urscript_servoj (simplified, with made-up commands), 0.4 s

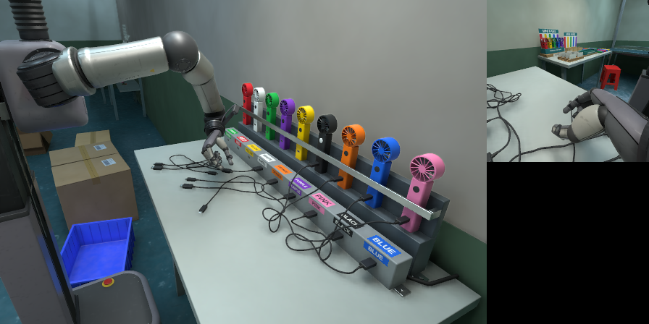R joints 106 17 36 87 105 101 53, 447 -238 891, 25 -70 -67, -94 -33 -1, 15, tips 13 20 105, 13 58 105, 5 36 62, -8 34 56. Torso joints 775. Base. Camera 107 -941 1269, 45 78 -43, 87 -49 1
servoj([1.8549, 0.2960, 0.6229, 1.5205, 1.8300, 1.7561, 0.9231])
rq_move(208)
set_thumb([0.013, 0.020, 0.105])
set_index([0.013, 0.058, 0.105])
set_middle([0.005, 0.036, 0.062])
set_ring([-0.008, 0.034, 0.056])
set_torso([0.775])
set_base([0.000, 0.000, 0.0000])

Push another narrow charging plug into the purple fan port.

servoj([1.8386, 0.3978, 0.5633, 1.3879, 2.1856, 1.7857, 1.1143])
rq_move(209)
set_ring([-0.008, 0.034, 0.055])
